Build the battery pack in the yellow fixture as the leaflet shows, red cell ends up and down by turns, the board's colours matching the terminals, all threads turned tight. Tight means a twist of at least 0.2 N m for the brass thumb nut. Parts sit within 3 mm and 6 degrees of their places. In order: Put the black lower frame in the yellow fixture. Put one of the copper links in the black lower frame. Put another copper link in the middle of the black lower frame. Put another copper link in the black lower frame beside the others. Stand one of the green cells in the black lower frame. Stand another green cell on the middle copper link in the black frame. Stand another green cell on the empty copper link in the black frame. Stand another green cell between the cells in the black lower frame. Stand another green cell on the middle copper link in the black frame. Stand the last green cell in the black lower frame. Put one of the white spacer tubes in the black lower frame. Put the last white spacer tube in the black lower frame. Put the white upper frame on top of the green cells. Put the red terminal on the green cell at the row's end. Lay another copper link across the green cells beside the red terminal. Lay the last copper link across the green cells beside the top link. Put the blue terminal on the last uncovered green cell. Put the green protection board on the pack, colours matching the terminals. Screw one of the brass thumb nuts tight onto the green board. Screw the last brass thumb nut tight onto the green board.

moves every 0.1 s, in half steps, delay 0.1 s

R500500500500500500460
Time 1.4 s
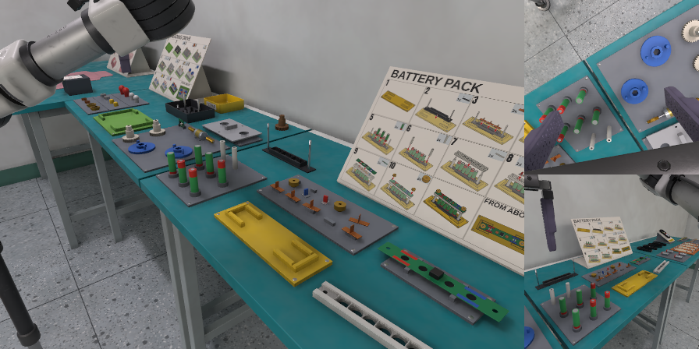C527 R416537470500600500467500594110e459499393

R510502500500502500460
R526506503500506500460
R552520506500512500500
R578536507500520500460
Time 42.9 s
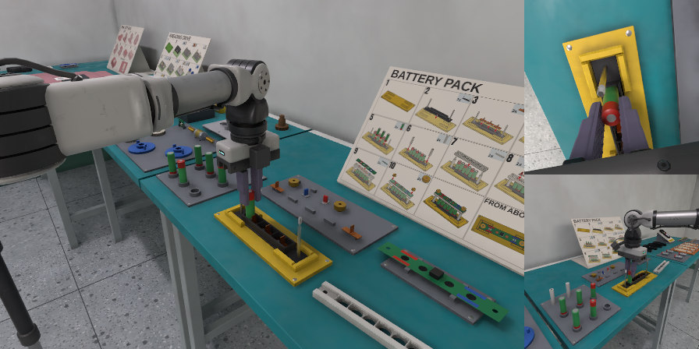C527 R491590397500600499580501560018e439524324

hold
R500500500
hold
hold
hold
R500502500500500500513
hold
R500504500
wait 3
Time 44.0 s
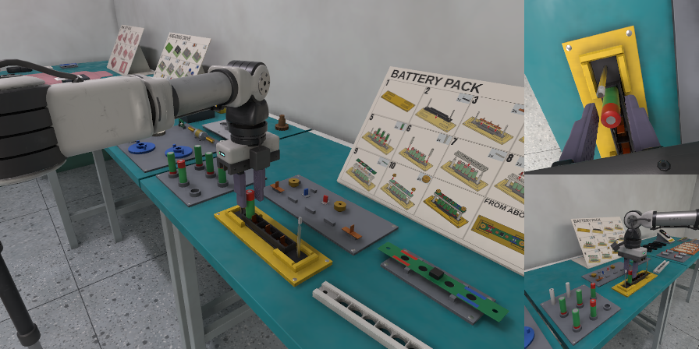C527 R491590397500600499580501560031e439525324

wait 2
R500480500
R500458502500500500508
R493442517
R483438537
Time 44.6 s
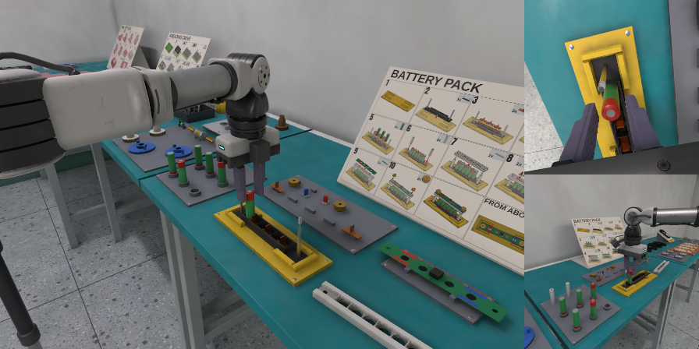C527 R491586397500600499580501560031e439523324

R468458569
R457484598
R453498609
R453498607
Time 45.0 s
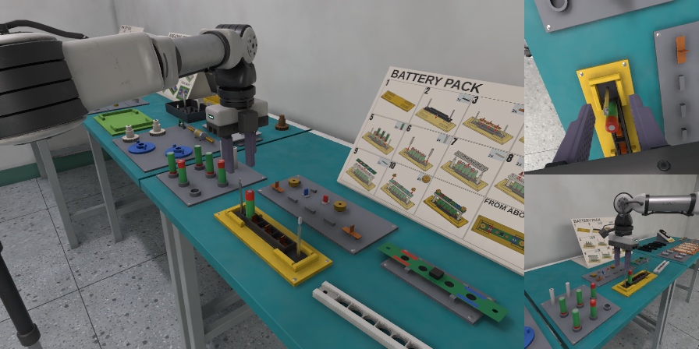C527 R485577412500600499580501560039e444517332

R457498596502500500500
R464500581
R474504560
R482508541
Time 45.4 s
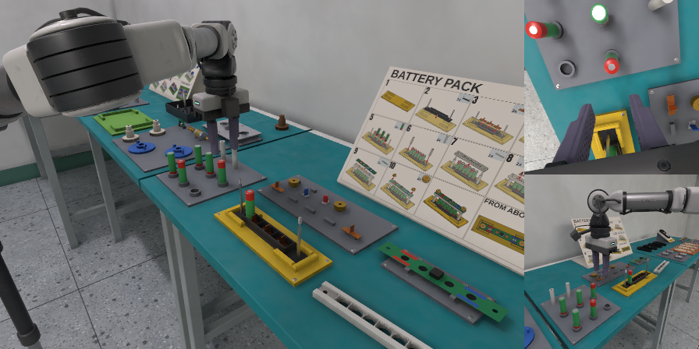C527 R476576432500600499580500560039e453515345

R490510522
R497508507
hold
hold
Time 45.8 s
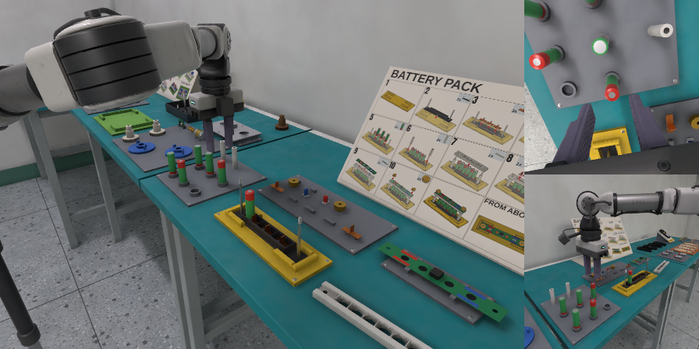C527 R473578438500600499580500560039e456515350

hold
R500514500
R502528498
R502536498
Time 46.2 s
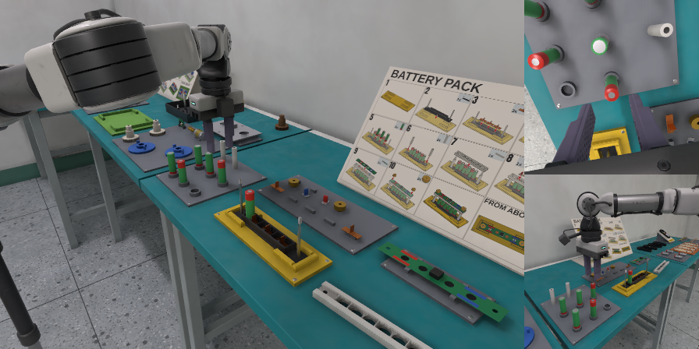C527 R473579438500600499580500560039e456516350

R500540498
R500540500
R500534500
R500522502
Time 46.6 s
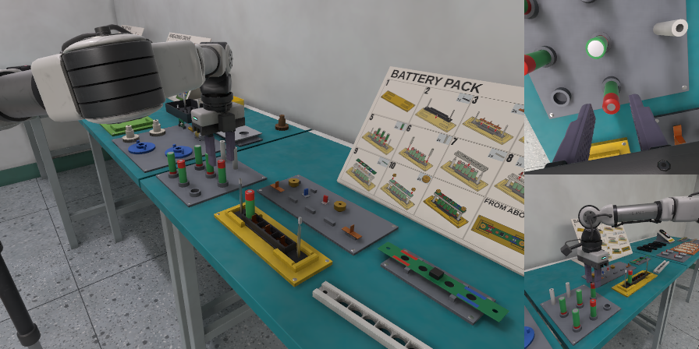C527 R474588438500600499580500560039e457520350

R500512500
R500506500
hold
hold
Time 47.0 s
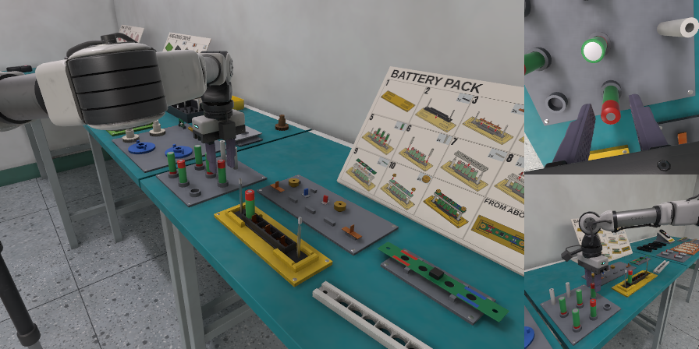C527 R473591438500600499580500560039e457521350

R500498500502502500475
hold
R500500500500500500500
hold
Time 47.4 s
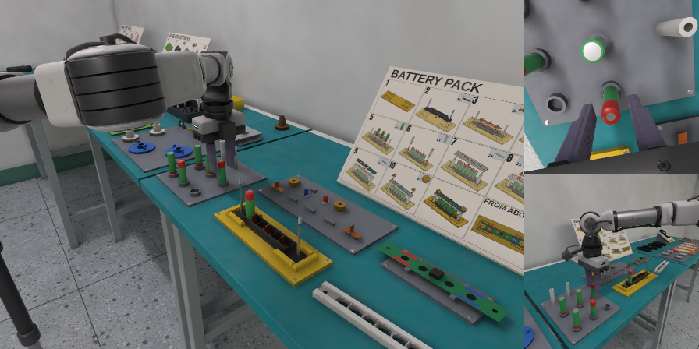C527 R473591438500600500581500559029e457521350

hold
hold
R500500500500500500494
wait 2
R500482500
R504462499
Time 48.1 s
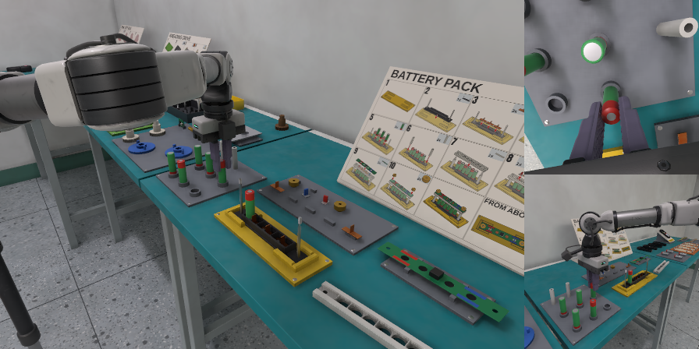C527 R473591438500600500581500559017e457521350

R528454491
R556456482
R587474474
R606490467
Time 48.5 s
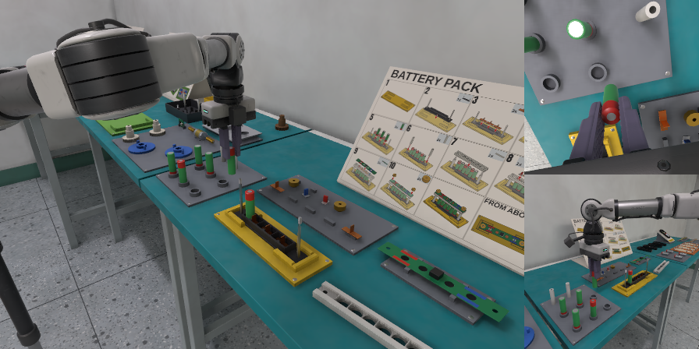C527 R482581436500600500581500559017e456518349

R610500456
R599502442
R569502418
R536500397
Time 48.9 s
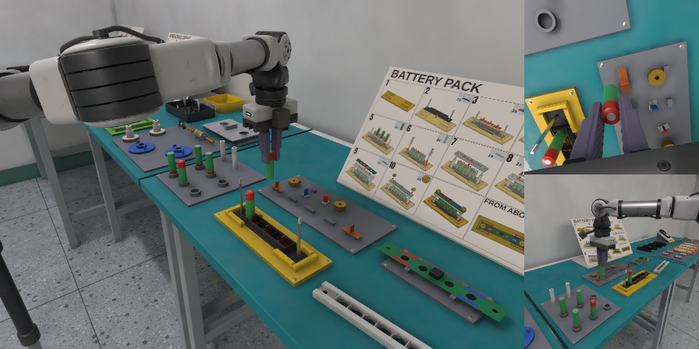C527 R504581424499600500581500559017e456520349

R499500388
R474502389
R466502402
R467500416
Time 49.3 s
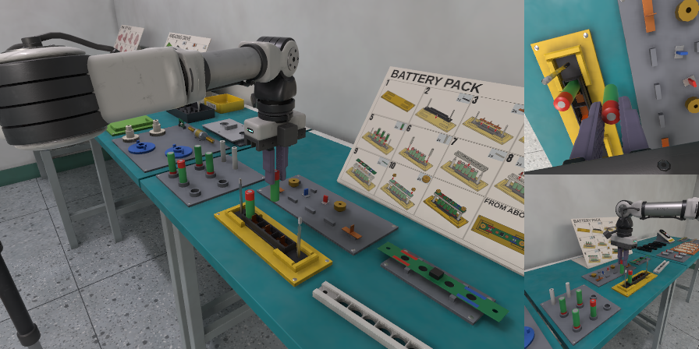C527 R503581400500600500581500559017e446520333

R475504438
R484508458
R492510478
R497508493
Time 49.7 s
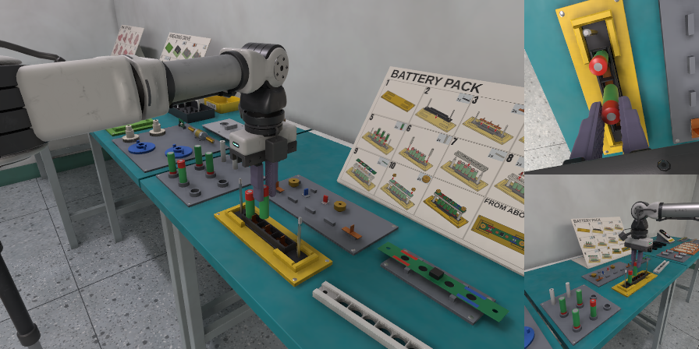C527 R498583388500600500581500559017e437520323

hold
hold
R500500500
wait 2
R500502500
R500504500
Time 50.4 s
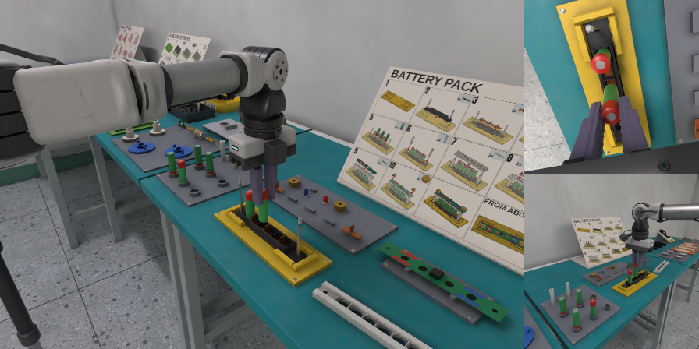C527 R498583388500600500581500559017e436521322

R500508500
R500510500
R500510500
R500510500
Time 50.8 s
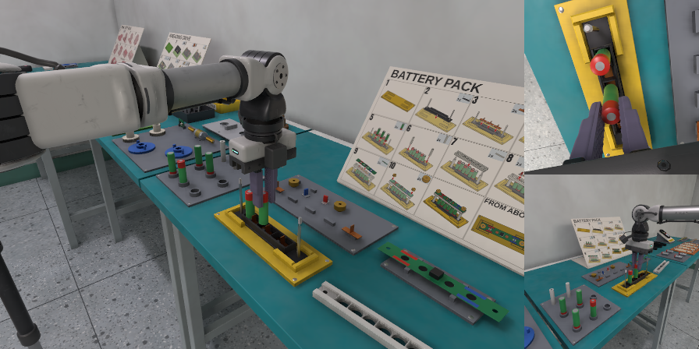C527 R498585388500600500581500559017e436522322

R500510500
R500510500
R500510500
R500510500
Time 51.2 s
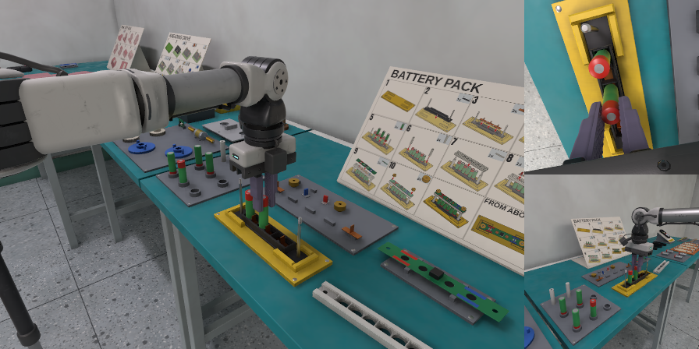C527 R498588388500600500581500559017e436523322

R500510500
R500510500
R500508500
hold
R500500500
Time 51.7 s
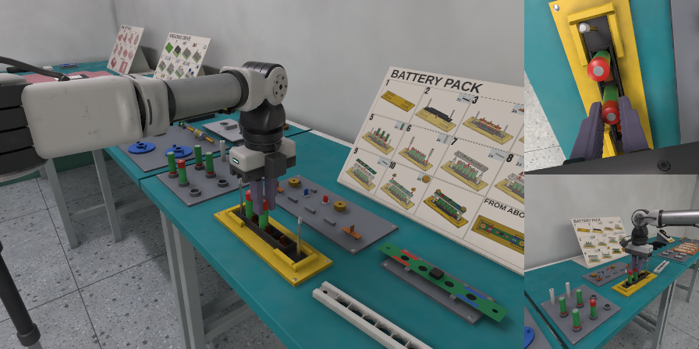C527 R498589388500600500581500559017e436524322

hold
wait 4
R500500500500500500513
hold
hold
